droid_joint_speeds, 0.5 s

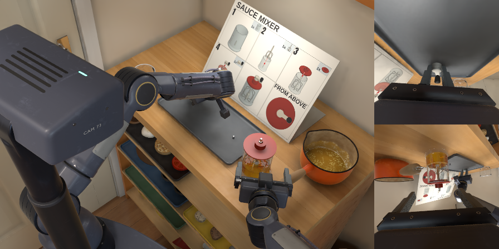R joints 77 37 81 144 16 -32 -72, 446 -167 152, 85 36 -38, -39 92 0, 110. L joints -14 69 -2 53 -62 68 104, 687 180 25, 28 55 -79, -89 45 0, 23. Torso joints 527. Base. Camera -186 -328 1065, 55 34 -76, 53 -85 0

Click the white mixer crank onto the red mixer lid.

[0.00, 0.00, 0.00, 0.00, 0.00, 0.00, 0.00, 0.00, 0.00, -0.09, 0.08, -0.01, -0.02, 0.11, -0.07, 1.00, 0.000, 0.000, 0.000, 0.000]
